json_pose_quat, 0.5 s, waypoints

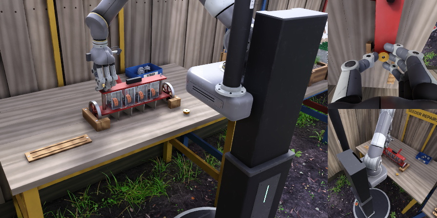R 528 339 181, 0 0 -100, -99 -13 0, 24, tips 0 -21 174, 30 12 174, 0 25 178, -30 12 174. Base. Camera -634 756 719, 74 -48 -47, -52 -85 4
{"arm": {"position": [0.528, 0.339, 0.181], "rotation": [0.000, -0.753, 0.658, 0.000], "gripper": 0.024, "thumb": [0.000, -0.021, 0.174], "index": [0.030, 0.012, 0.174], "middle": [0.000, 0.025, 0.178], "ring": [-0.030, 0.012, 0.174]}, "base": [0.000, 0.000, 0.000]}

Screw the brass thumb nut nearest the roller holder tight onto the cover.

{"arm": {"position": [0.526, 0.337, 0.182], "rotation": [0.000, -0.354, 0.935, 0.002], "gripper": 0.009, "thumb": [0.000, -0.013, 0.172], "index": [0.030, 0.016, 0.176], "middle": [0.000, 0.013, 0.176], "ring": [-0.030, 0.014, 0.176]}}
